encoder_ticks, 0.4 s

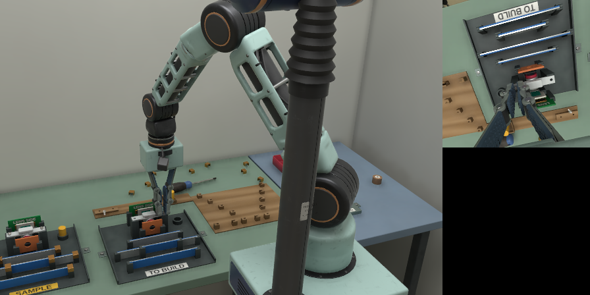R joints -43 30 -21 111 15 41 13, 437 203 80, 1 -1 -100, -2 100 -1, 7. Torso joints 382. Base. Camera -694 529 803, 83 -36 -43, -38 -92 3
1553,2394,1814,3312,2220,2514,2193,7,382,0,0,2048

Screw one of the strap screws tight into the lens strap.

1545,2400,1802,3308,2235,2522,2267,0,382,0,0,2048
